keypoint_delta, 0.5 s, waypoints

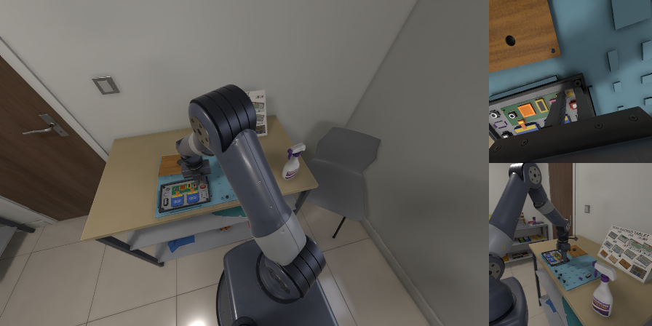R -196 649 422, 0 100 0, 97 0 22, 19. Base. Camera 675, 0 77 63, 100 0 0

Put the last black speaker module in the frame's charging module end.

R508478502479501500523500504 B500500500
